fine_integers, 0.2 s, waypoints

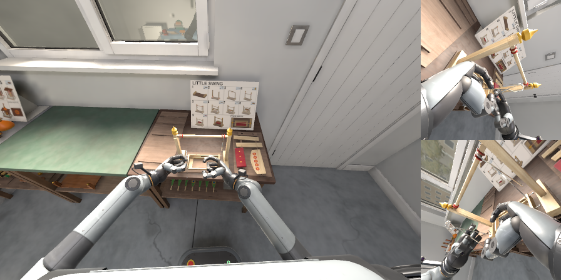R 459 20 876, 6 100 -2, 96 -6 -27, 26, tips 18 17 108, 27 75 109, 6 44 75, -13 40 67. L 470 82 901, 4 -100 7, -91 -1 41, 4, tips 16 -30 108, 25 -57 109, 6 -45 66, -13 -42 58. Base. Camera 130 -3 1418, 67 -3 -74, -4 -100 0
45886,1977,87590,-13771,-9824,-10430,2578,1762,1717,10785,2658,7525,10881,560,4366,7499,-1309,4018,6696,47029,8177,90106,13396,-8262,9461,405,1626,-3004,10763,2479,-5657,10945,560,-4463,6574,-1345,-4209,5841,0,0,0

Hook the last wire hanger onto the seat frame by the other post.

45896,2853,87553,-13616,-9676,-10445,2613,1750,1718,10793,2615,7545,10885,560,4368,7531,-1313,4017,6706,46476,5769,90221,12252,-8711,9402,0,1837,-3705,10459,2429,-5018,10566,560,-4462,6470,-1338,-4260,5737,-5,1,1
